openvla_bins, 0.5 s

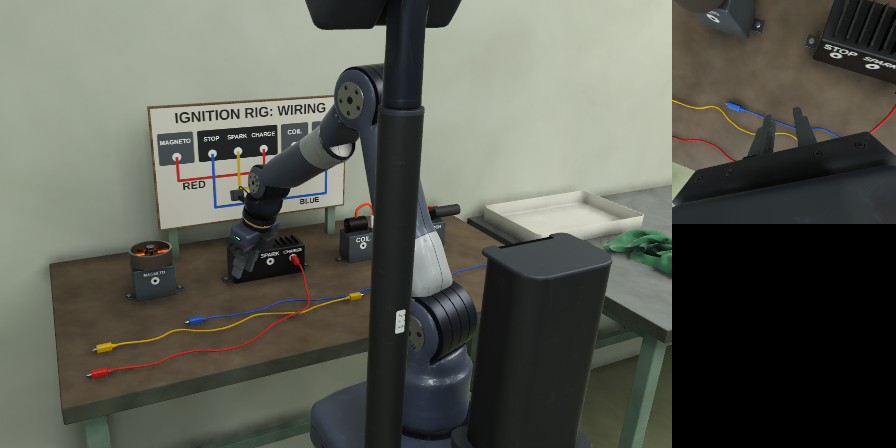R -200 96 1356, -31 80 51, 52 -31 80, 28. Base. Camera 688, 2 -93 -37

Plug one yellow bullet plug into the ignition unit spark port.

57 147 78 130 58 101 65 128 128 128
